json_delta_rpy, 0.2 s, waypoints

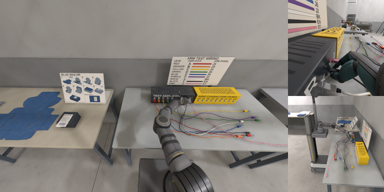R 686 -216 56, 67 -8 -74, -13 -99 -1, 3, tips 10 29 103, 13 51 107, 6 38 52. Base. Camera 22 161 761, 71 2 -70, 3 -100 0

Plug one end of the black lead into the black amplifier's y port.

{"arm": {"position": {"x": -3.6, "y": -0.9, "z": -0.5}, "rotation": {"roll": 0.0, "pitch": 0.0, "yaw": 3.3}, "grip": 0.15, "thumb": {"thumb_x": 1.4, "thumb_y": -9.6, "thumb_z": 0.2}, "index": {"index_x": -0.1, "index_y": 6.8, "index_z": -1.7}, "middle": {"middle_x": 0.0, "middle_y": -1.0, "middle_z": 4.0}}, "base": {"forward": -0.2, "left": 0.1, "turn_left": 0.0}}
